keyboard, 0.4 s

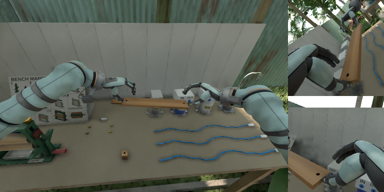R 182 266 364, -74 65 15, -14 -38 92, 40, tips 12 13 105, 18 66 105, 3 66 105. L -65 265 369, 37 91 19, -82 41 -39, 43, tips 11 -10 104, 18 -66 105, 3 -66 105. Base. Camera 579, 0 58 81, 100 -1 0

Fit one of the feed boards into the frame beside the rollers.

R> d3 x14 L> d3 x15 thumb 1 -2 0 B 4 24 1.7
